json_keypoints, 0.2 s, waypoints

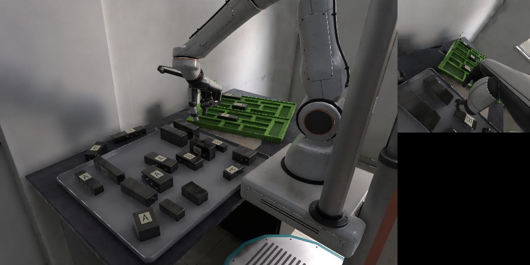R 531 -4 114, 1 -1 -100, 26 -97 2, 26, tips 21 34 177, 22 100 178, 9 62 105, -14 57 94, -30 56 85. Camera -193 732 573, 62 -63 -46, -71 -70 0
{"arm": {"points": [528.7, -2.1, 234.4, 524.6, 18.2, 114.0, 536.5, -25.8, 114.8], "thumb": [21.2, 33.7, 176.9], "index": [21.6, 99.6, 178.1], "middle": [8.7, 61.6, 104.9], "ring": [-13.9, 57.2, 94.2], "little": [-30.1, 55.8, 84.7]}}

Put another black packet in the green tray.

{"arm": {"points": [520.6, 62.8, 231.5, 515.7, 84.2, 111.5, 526.6, 41.2, 111.6], "index": [21.4, 98.6, 178.0], "middle": [8.7, 61.6, 104.8], "ring": [-13.9, 57.5, 92.9], "little": [-30.3, 56.3, 83.7]}}
